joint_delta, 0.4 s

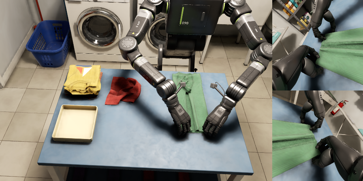R joints 73 25 -80 67 76 -47 -6, 617 -77 17, 1 1 -100, 71 71 1, 38, tips 15 20 124, 21 73 126, 4 73 125, -13 73 122, -28 76 109. L joints 72 23 -77 66 74 -48 -5, 618 64 18, 1 -1 -100, -71 71 -1, 38, tips 15 -20 124, 21 -73 125, 4 -74 125, -13 -73 122, -28 -75 109. Torso joints 287. Base. Camera 1345 -282 1034, -69 -1 -73, -4 100 2

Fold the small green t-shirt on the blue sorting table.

R499499498498500497500487t500507500i500493500m500494501r500491500l501492500 L499499498498500497500487t500495500i500508500m500508500r500508500l500508500 B500500500
